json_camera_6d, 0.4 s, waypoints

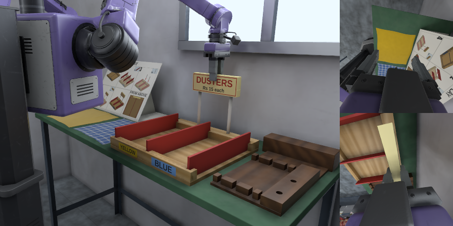R 169 -132 1013, -1 97 24, 71 -16 68, 23. L -486 -253 1354, -2 97 25, 73 -16 66, 94. Base. Camera 349, 2 -97 -25
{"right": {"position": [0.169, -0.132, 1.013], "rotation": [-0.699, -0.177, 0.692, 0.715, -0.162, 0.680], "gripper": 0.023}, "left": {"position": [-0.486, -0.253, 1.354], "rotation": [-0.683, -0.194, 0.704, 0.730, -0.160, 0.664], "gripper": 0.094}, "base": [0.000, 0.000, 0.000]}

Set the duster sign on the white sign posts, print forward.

{"right": {"position": [0.168, -0.121, 1.015], "rotation": [-0.699, -0.177, 0.693, 0.715, -0.162, 0.680], "gripper": 0.000}, "left": {"position": [-0.486, -0.253, 1.353], "rotation": [-0.683, -0.194, 0.704, 0.730, -0.160, 0.664], "gripper": 0.094}, "base": [0.000, 0.000, 0.000]}
